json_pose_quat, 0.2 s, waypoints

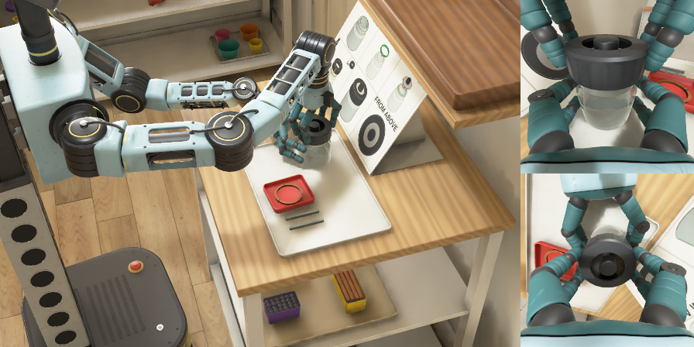R 590 -185 107, 0 1 -100, 95 31 0, 63, tips 19 -39 130, 19 40 131, -19 40 131, -19 -40 131. L 586 -179 48, 37 -90 -21, -92 -38 0, 66, tips 19 40 131, 19 -42 131, -19 -45 131, -19 43 131. Camera -4 -1359 1222, 26 67 -69, 92 -40 -5
{"right": {"position": [0.590, -0.185, 0.107], "rotation": [0.004, -0.588, -0.809, -0.001], "gripper": 0.063, "thumb": [0.019, -0.039, 0.130], "index": [0.019, 0.040, 0.131], "middle": [-0.019, 0.040, 0.131], "ring": [-0.019, -0.040, 0.131]}, "left": {"position": [0.586, -0.179, 0.048], "rotation": [0.352, 0.646, -0.431, 0.523], "gripper": 0.066, "thumb": [0.019, 0.040, 0.131], "index": [0.019, -0.042, 0.131], "middle": [-0.019, -0.045, 0.131], "ring": [-0.019, 0.043, 0.131]}}

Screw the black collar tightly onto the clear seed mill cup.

{"right": {"position": [0.590, -0.185, 0.102], "gripper": 0.049, "thumb": [0.019, -0.004, 0.120], "index": [0.019, -0.012, 0.110], "middle": [-0.019, -0.012, 0.110], "ring": [-0.019, 0.012, 0.110]}, "left": {"position": [0.587, -0.179, 0.047], "rotation": [0.353, 0.646, -0.430, 0.524], "gripper": 0.051, "thumb": [0.018, 0.006, 0.124], "index": [0.027, 0.007, 0.112], "middle": [-0.011, 0.011, 0.112], "ring": [-0.011, -0.008, 0.112]}}
